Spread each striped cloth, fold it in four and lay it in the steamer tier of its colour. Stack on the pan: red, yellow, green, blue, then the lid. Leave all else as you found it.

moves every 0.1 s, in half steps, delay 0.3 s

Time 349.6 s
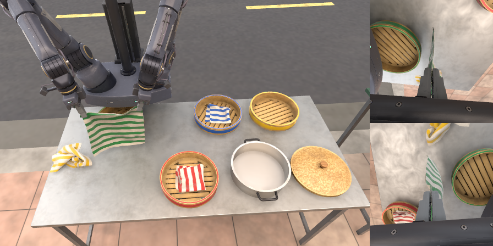C549 R393689422514599494477509597002e344592481 L448693433469595495513499401002e491591494

hold
hold
hold
hold
hold
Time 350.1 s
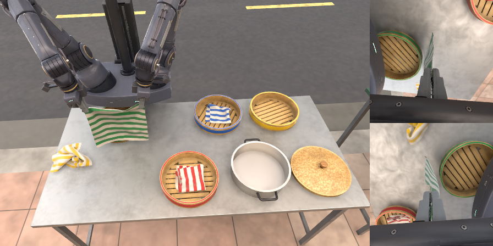C549 R393688427514599503484499599002e345592480 L449691434476597497513500401002e491590495

hold
hold
hold
hold
hold
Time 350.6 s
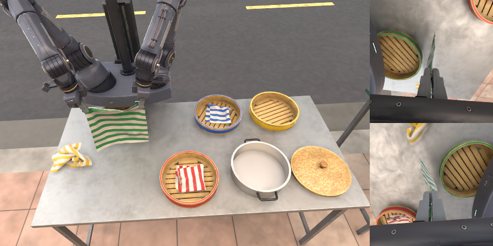C549 R393688427514599503484500599002e345592480 L449691434476597497513500401002e491590495

hold
hold
hold
hold
hold
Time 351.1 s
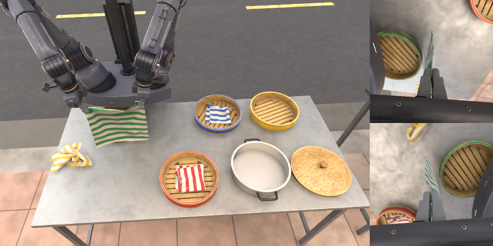C549 R393688427514599503484500599002e345592480 L449691434476597497513500401002e491590495

hold
hold
hold
hold
hold
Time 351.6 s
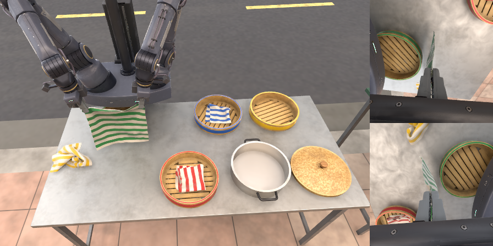C549 R393688427514599503484500599002e345592480 L449691434476597497513500401002e491590495

hold
hold
hold
hold
hold
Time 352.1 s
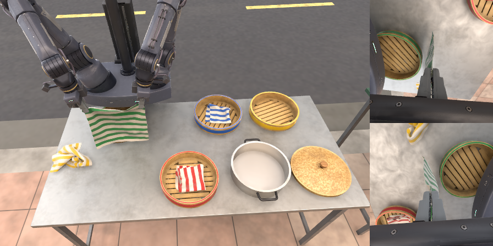C549 R393688427514599503484500599002e345592480 L449691434476597497513500401002e491590495

hold
hold
hold
hold
hold
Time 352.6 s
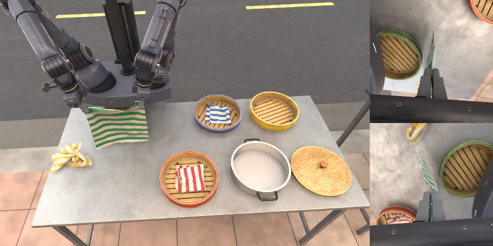C549 R393688427514599503484500599002e345592480 L449691434476597497513500401002e491590495

hold
hold
hold
hold
hold
hold
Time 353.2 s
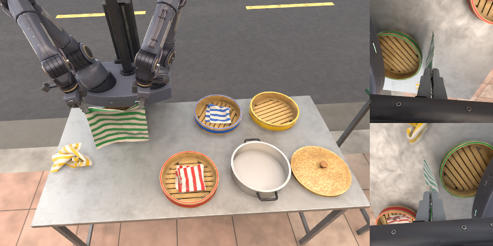C549 R393688427514599503484500599002e345592480 L449691434476597497513500401002e491590495

R497516518 L499512511
R494532529498502501500 L499526519499500498500
R493534525499504502500 L501530518
R495532518499504504500 L501528512
R496530509 L502526506499500498500
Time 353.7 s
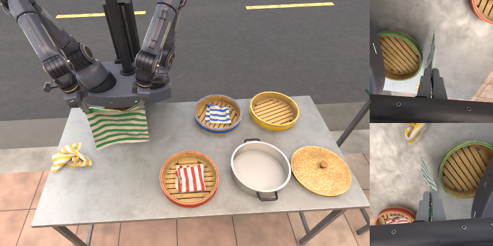C549 R393692429513599502484500599002e344592481 L449694435477597497513500401002e491590494

R497524503499502502500 L501522502
R498522494 L500520494
R501518481 L503516480
R504516463 L505514465
R506514455 L504514457
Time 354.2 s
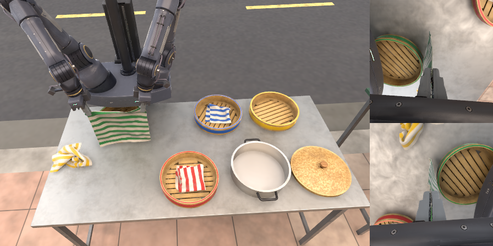C549 R392700431511599501486500599002e346593477 L450701436478597497513500401002e489591490

R506514450 L505516453
R505516453e503520451 L505516453
R505520459e496524451 L504518457
R504524463e493526454 L505522465
R505526465e495528456 L505526467
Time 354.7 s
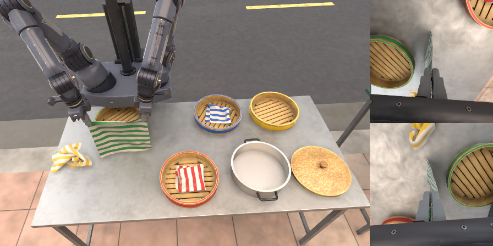C549 R393705418511599501487500599002e348597465 L451705424478597497513500401002e485593478

R505528467e500526458 L505528467
R506530469 L504530470
R504534470 L504534470
R504534470e503532460 L504534470
R505536467e496538457 L506536469
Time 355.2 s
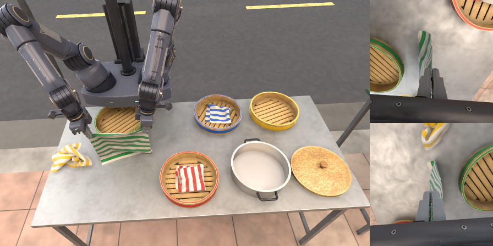C549 R394713408511599501487500599002e348604453 L452713414478597497513500401002e483598466

R504538470e500536458 L504536470
R504538470 L503538468
R504538470 L504538470
R506536469 L504538470
R504534470 L504536470
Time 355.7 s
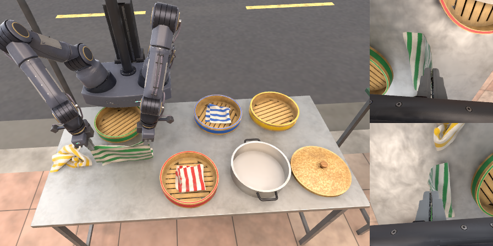C549 R395723399511599501487500599002e349613442 L453723405478597497513500401002e482606455

R504534470 L504534470
R504534470 L506532469
R504532470 L504532470
R504532470 L504532470
R504530472 L504530472
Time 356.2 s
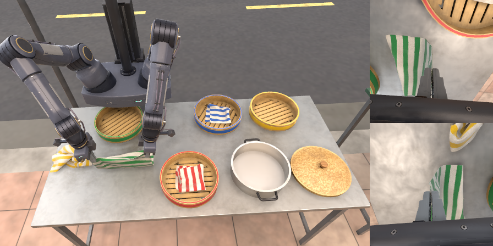C549 R397733390511599501487500599002e351622433 L454734396478597497513500401002e481615445

R504530472 L504530472
R504532470 L504532470
R506532469 L504532470
R506532469 L504530470
R504530472 L504530472
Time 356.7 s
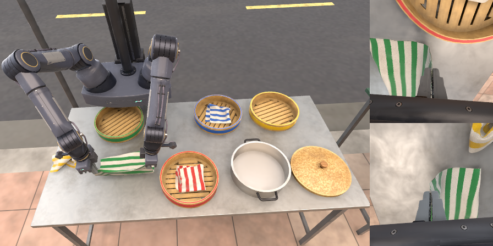C549 R398743382511599501487500599002e354632427 L455743387478597497513500401002e480625438

R502530472 L504530472
R504530472 L504530472
R504530470 L504530472
R504530470e506550484 L504530470
R504530472e502554485 L504530470
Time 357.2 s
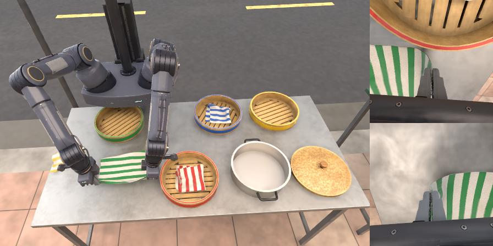C549 R399752373511599501487500599002e357643421 L456752378478597497513500401002e480636431

R504530472e507552488 L502530472
R503528474 L503526474
R502516485 L502514487
L501504498
hold
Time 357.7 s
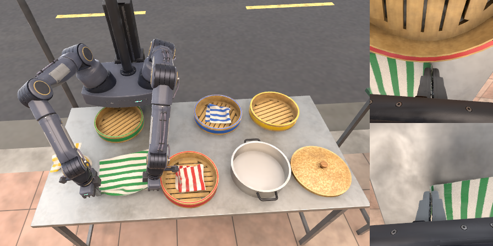C549 R400761364511599501487500599002e359656418 L457761370478597497513500401002e478647427

hold
R501498502
hold
R502498501
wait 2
R501498502
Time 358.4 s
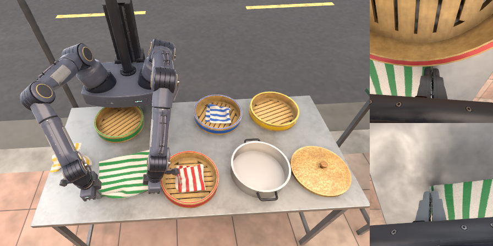C549 R400761364511599501487500599002e360657418 L457761369478597497513500401002e478648427

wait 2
R498484501 L501484498
R496470499 L500470494
R495462497 L500464494
R495462497 L500464494
R495462497501502502500 L500464494502500499500
R498462499 L500462494
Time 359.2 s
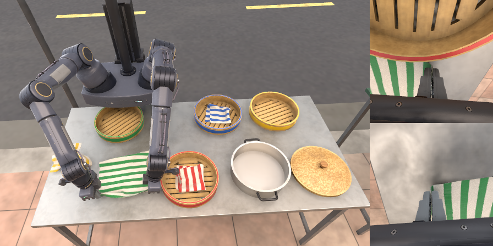C549 R400757363511599501487501599002e359654418 L457757368478597497513499401002e478646428

R498458499 L501458496
R499456498 L499456496
R499456496 L499456496
R499454496 L499456496
R499452496 L499452498
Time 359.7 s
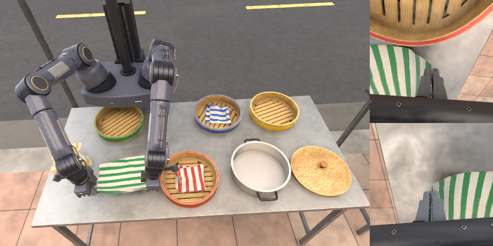C549 R399748362510599501487500599002e358649420 L458748366478597497513500401002e478641429

R499454498 L499452498
R499452498 L499452498
R499452498 L499452498
R499452498 L499450498
R499452498 L499452498
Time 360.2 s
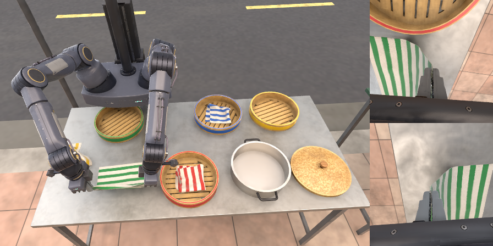C549 R399734361510599501487500599002e357641422 L457735365478597497513500401002e477633432

R499452498 L499454498
R500456500 L500456500
R500456500 L500454500
R499454498 L500454500
R500454500e494498502 L500456500
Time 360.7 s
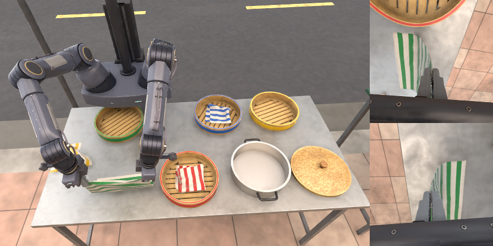C549 R399721359510599501487500599002e357636424 L457722364478597497513500401002e477628435

R500454500 L500456500
R498454499 L498454501
R500456500 L498454501
R501458502 L500456500
R499456502 L500456500
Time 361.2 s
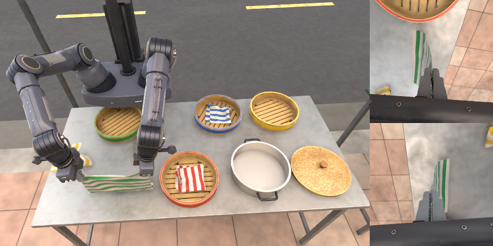C549 R398709359510599501488500599002e356633426 L457710363478597497513500401002e477623438

R499456502 L501458502
R501458502 L499458502
R501474502 L499474502
L501492502
hold
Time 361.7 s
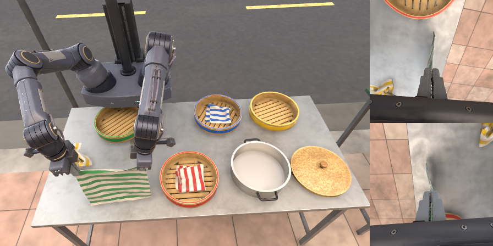C549 R398697358510599501487500599002e357629428 L457698363478597497513500401002e476620441

hold
hold
hold
hold
hold
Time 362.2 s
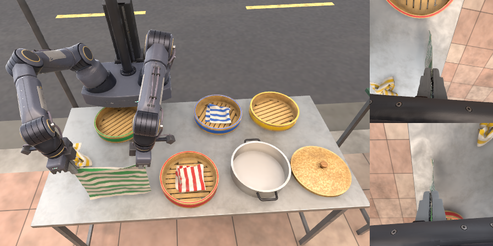C549 R398695358510599501487500599002e357629428 L457696363478597497513500401002e476620441

R499498504
hold
R499498502
hold
hold
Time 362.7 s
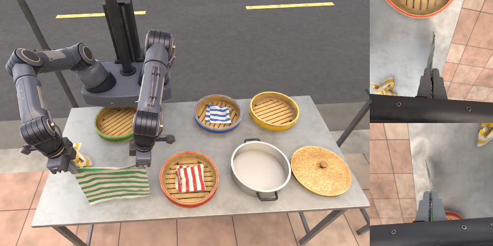C549 R398695359510599501487500599002e357629428 L457696363478597497513500401002e476620441

hold
hold
hold
hold
hold
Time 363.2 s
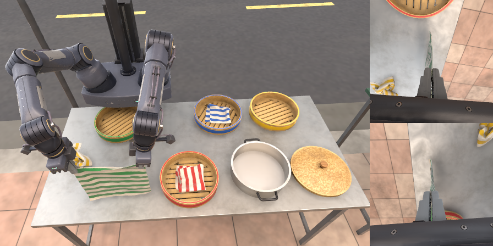C549 R398695358510599501487500599002e357629428 L457696363478597497513500401002e476620441

hold
hold
hold
hold
hold
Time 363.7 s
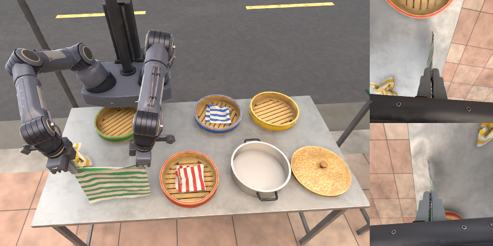C549 R398695358510599501487500599002e357629428 L457696363478597497513500401002e476620441

hold
hold
hold
hold
hold
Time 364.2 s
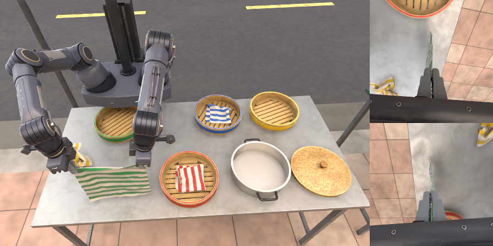C549 R398695358510599501487500599002e357629428 L457696363478597497513500401002e476620441

hold
hold
hold
hold
hold
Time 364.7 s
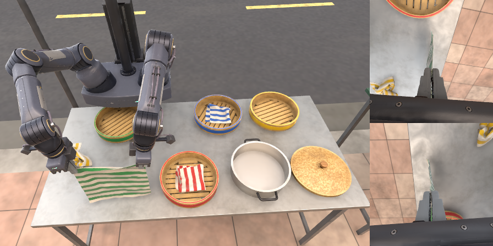C549 R398695358510599501487500599002e357629428 L457696363478597497513500401002e476620441

hold
hold
hold
hold
hold
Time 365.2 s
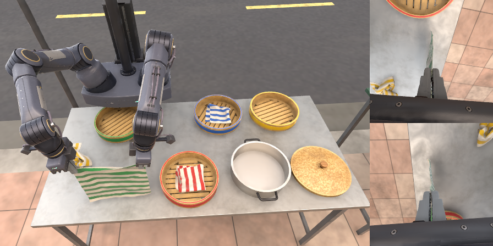C549 R398695358510599501487500599002e357629428 L457696363478597497513500401002e476620441

R499522502 L501520504
R497542503 L502540506e510514491
R497542503 L502542508
R497530505 L501528510498500501500
R497518511 L501516516
R497508518 L500506521
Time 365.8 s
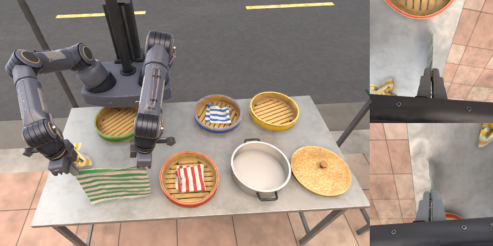C549 R398701358510599501487500599002e356631427 L457702363478597498513501401002e478621440

R495502526 L498504530
R495502535 L496502537
R493500542502500499500 L495500541
R492500546 L496500543
R494502545 L495502541
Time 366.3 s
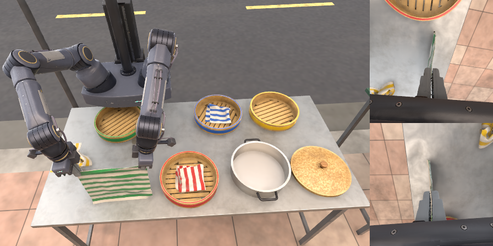C549 R397705363510599501487500599002e352628429 L456706369477597497513500401002e479617443

R495502541 L497504540
R496506537 L498506536
R495510533500500500500 L497508532
R495514533 L497514532
R495516533 L497518532
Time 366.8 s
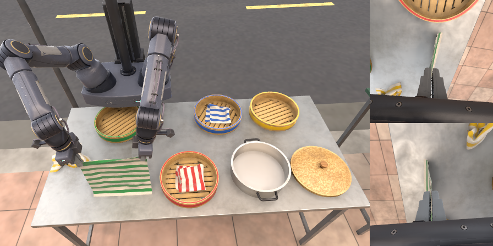C549 R396706374511599502487500599002e347622435 L455707379477597496513499401002e480610449

R496520530 L497520532
R496526530 L498524530
R496528530 L498530530
R496530530 L498530530
R494532531 L499532532
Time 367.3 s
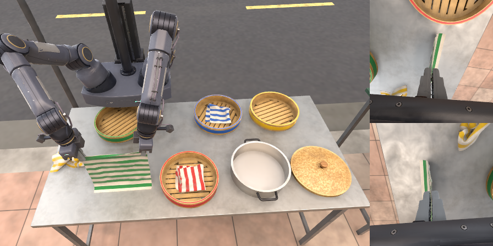C549 R395712382511599502487500599002e344620438 L454712388478597497513500401002e481608452

R494534531 L497534532
R496534530 L496536530
R496534530 L498534530
R496536530 L499536532
R496534530 L498534530
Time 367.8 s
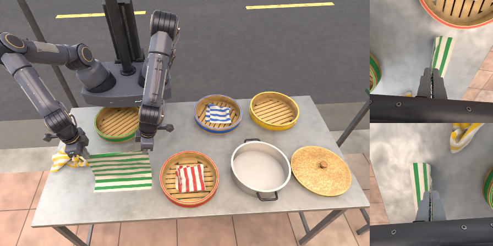C549 R393721390511599502487500599002e343620438 L453721395477597497513500401002e481609451

R496532530 L496532530
R496530530 L496530530
R497530532 L498530530
R497530532 L499530532
R497530532 L497530532
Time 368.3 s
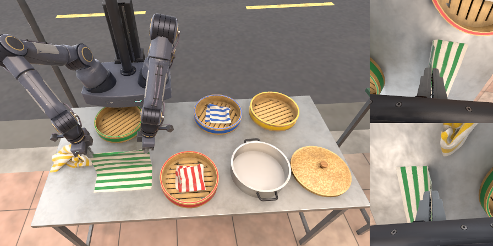C549 R393731398511599502487500599002e342621437 L452731403478597497513500401002e480611449

R497530532 L497530532
R496530530 L497530532
R497530532 L497532532
R495530533 L496530530
R495530533 L497530532
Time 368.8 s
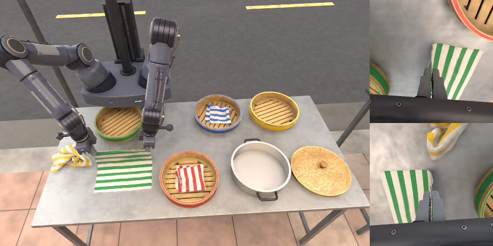C549 R392739406511599502487500599002e343622436 L451739411478597497513500401002e480613447

R497532532 L497532532
R497532532 L497532532
R495532533 L497532532
R497530532 L498530530
R496530530 L497532532
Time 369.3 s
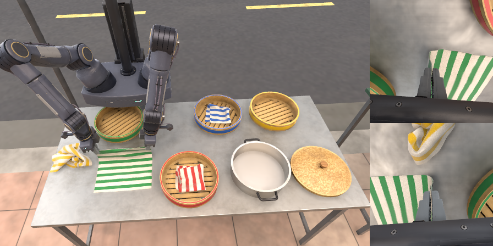C549 R391749415511599502487500599002e348624433 L450749420478597497513500401002e480619442

R495532533 L497532532
R495534533 L497532534
R496530530 L498530530
R497518520 L499518519
Re522500498
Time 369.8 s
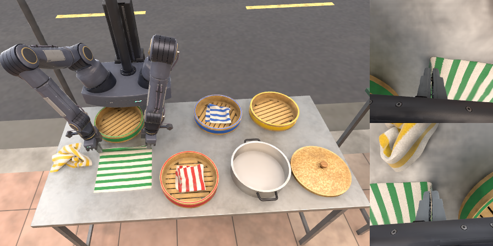C549 R390758423511599502487500599002e357627429 L449758428478597497513500401002e480626437

hold
hold
R500500506500500500518 L500500506500500500518
R499500511 L499502511
R498502515 L498502515
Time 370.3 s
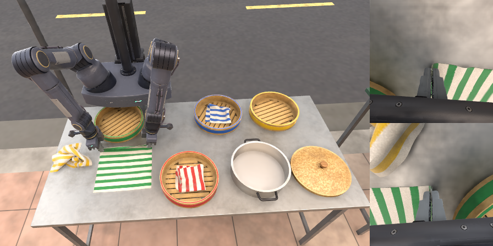C549 R389761426511599502487500599002e364627428 L449761431477597497513500401002e480628435

R497502518 L499500517
R497498524 L498498523
R497494526498498501503 L497494526500502500511
R499486519 L497486520
R501480510 L498478509
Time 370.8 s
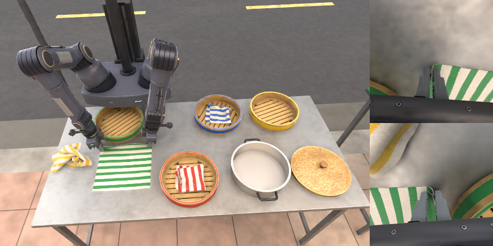C549 R389762430511599502487500599020e372625429 L449762435477597497513500401018e480629435

R500474506 L497472505
R499468504500500500504e444476514 L499468502499500498504
R500468500e442478517 L500468500
R501470496500500500503e444484514 L501470496500500500503
R501470489e442488515 L503470489
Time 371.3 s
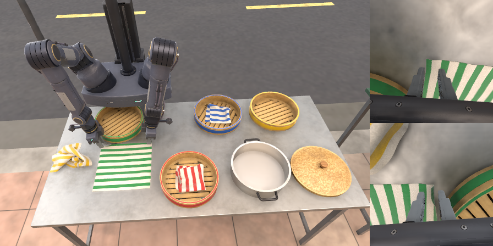C549 R388756433510599501486501599026e371620433 L448757438478597497512500401027e478622439

R503468482500500500503e444490514 L503468480
R503468476e448494513 L503468474
R503470474e456496513 L503470474
R501482483e475500507 L501482483
L501494496500500500503
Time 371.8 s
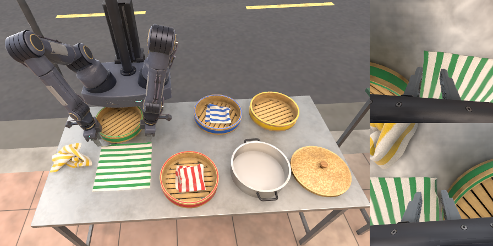C549 R389748429510599501486500599032e356615438 L448748434478597497512500401029e478614445

hold
hold
L501498502
hold
hold
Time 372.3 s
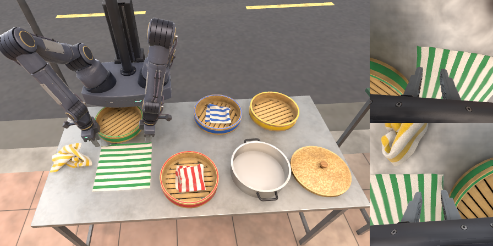C549 R389745426510599501486500599032e353615439 L449745431478597497512500401030e478613447

hold
hold
hold
R502500501
R502500499
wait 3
R503502474501502502500 L500502473501500496500
